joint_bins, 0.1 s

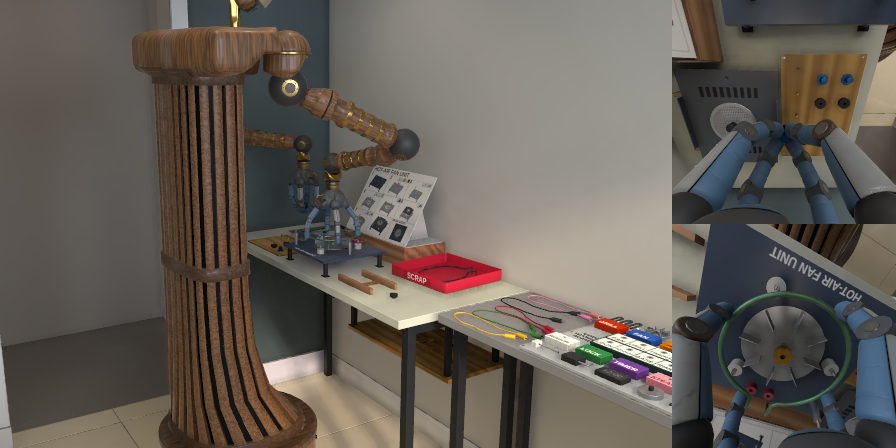R joints 27 66 -116 114 58 -78 31, 457 9 123, -1 0 -100, 43 90 0, 183, tips 0 -101 180, 102 -1 180, 0 101 180, -101 -1 179. L joints 72 65 -110 115 59 -84 88, 542 322 163, 0 0 -100, -78 -63 0, 10, tips 0 15 179, 15 0 180, 0 -14 179, -16 1 179. Torso joints 552. Base. Camera -1232 -2184 789, 60 77 -22, 79 -61 0

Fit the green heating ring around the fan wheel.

129 128 128 129 128 128 128 219 128 128 128 128 128 128 128 128 128 128 128 128 128 128 128 128 128 128 128 0 128 128 128 128 128 128 128 128 128 128 128 128 128 128 128 128
